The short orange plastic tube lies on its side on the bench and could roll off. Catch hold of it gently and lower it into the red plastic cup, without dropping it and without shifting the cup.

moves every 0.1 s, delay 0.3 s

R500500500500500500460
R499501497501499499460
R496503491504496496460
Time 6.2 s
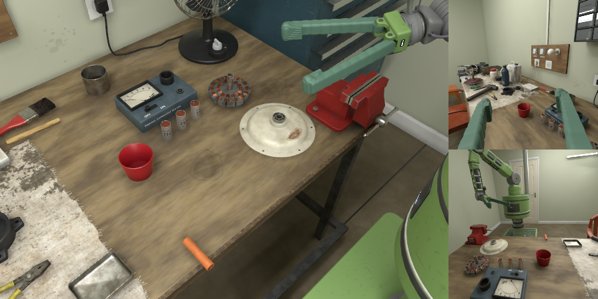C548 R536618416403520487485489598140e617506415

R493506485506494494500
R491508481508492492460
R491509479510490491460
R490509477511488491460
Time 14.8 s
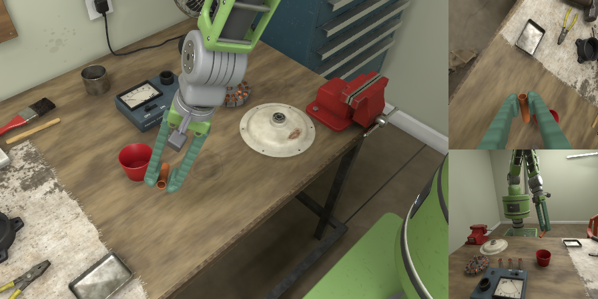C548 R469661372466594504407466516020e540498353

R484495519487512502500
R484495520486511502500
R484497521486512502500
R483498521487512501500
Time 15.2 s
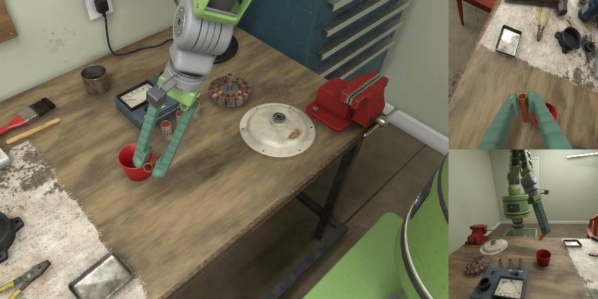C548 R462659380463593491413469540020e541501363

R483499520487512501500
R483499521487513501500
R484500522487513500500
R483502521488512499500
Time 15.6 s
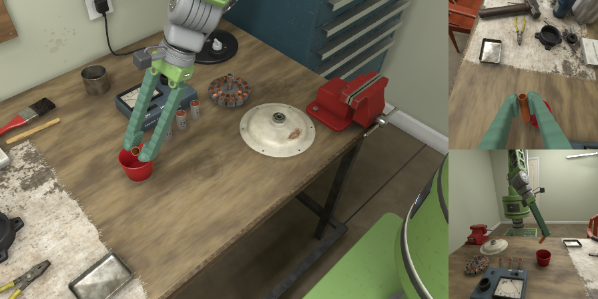C548 R455657389459589479423479560020e541508374

R486505518490510499500
R489506514492509499500
R493505509494506500500
R497503504497503500500
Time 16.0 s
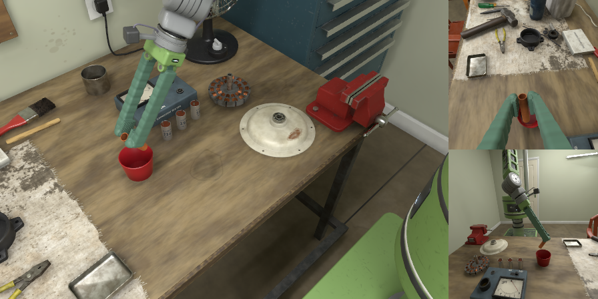C548 R448658399456584470435493576020e541519383

R499501502
hold
R500501500
hold
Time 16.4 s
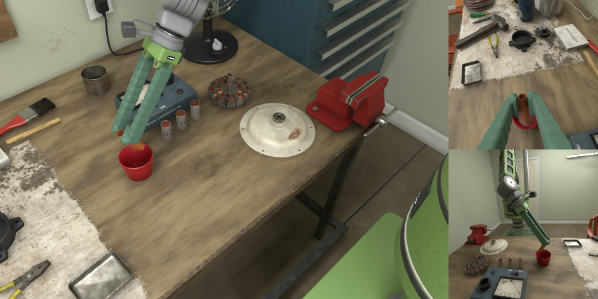C548 R446660402454583467441500581020e540526387

hold
hold
R500507500
R499516500
R499523500500501499500
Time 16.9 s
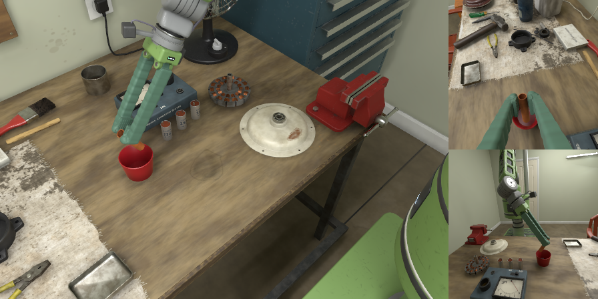C548 R446660402454583467441499581020e540526387

R499525501
R500525500500500500500
R500522500
R500517500
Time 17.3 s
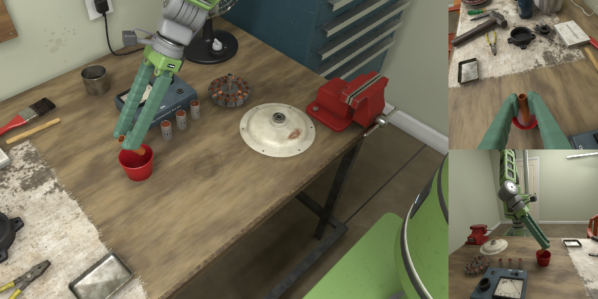C548 R446666402454583467442500581020e539530387

R500512501
R500507500
R500504500
hold
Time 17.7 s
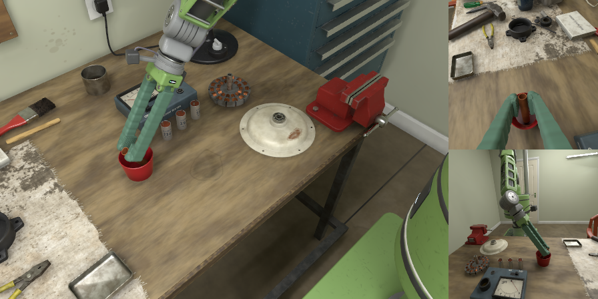C548 R445676402455583467441500581020e537538389

hold
R500500500500500500506
hold
hold
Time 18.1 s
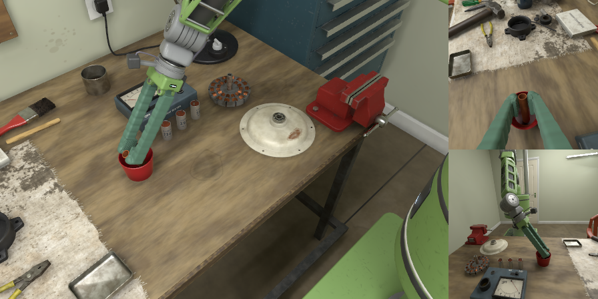C548 R445678402454583467442500581020e537540389

hold
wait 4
R500498500
R502491501
R504483502
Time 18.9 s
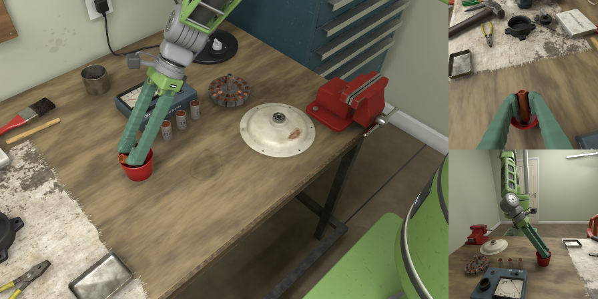C548 R445678402454583467442500581026e537540389

R506474505
R508466507500500500534
R511463508
R513463508
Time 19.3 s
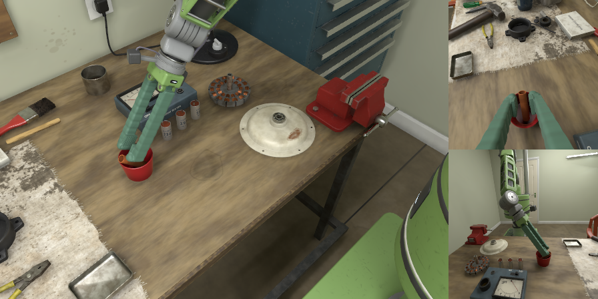C548 R446674403454583467442500581026e538536389

R512468509
R511473508
R508480506
R505488503
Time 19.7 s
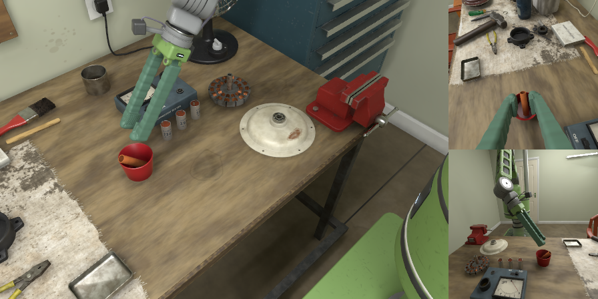C548 R451658406454583468442499581026e543523389

R502496501
hold
hold
hold
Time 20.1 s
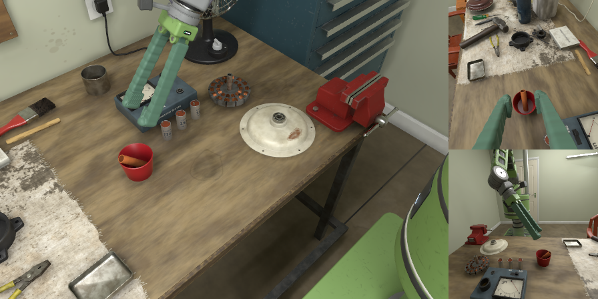C548 R455649409454583468442499581056e547516389

R500500500
hold
hold
hold
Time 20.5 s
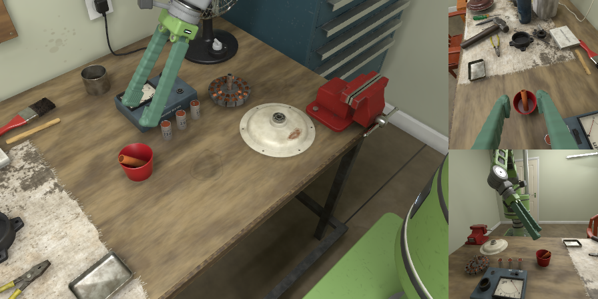C548 R455649409454583467442500581060e547516389

hold
hold
hold
hold
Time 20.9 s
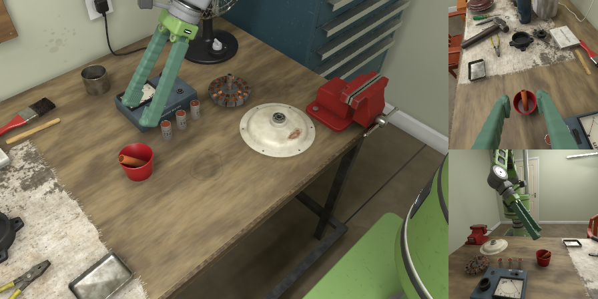C548 R455649409454583467442500581060e547516389

hold
hold
hold
hold
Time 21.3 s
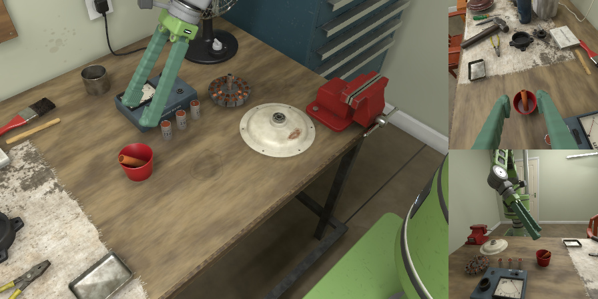C548 R455649409454583467442500581060e547516389

done
